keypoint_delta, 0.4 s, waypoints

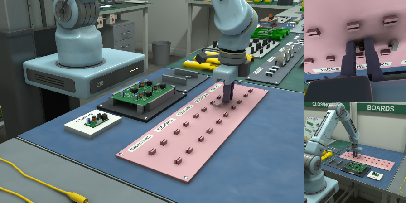R 198 306 780, 0 100 0, -50 0 -86, 13. Base. Camera 319, 0 38 92, 100 0 0

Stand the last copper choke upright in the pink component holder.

R490498505516499490516499490 B500500500
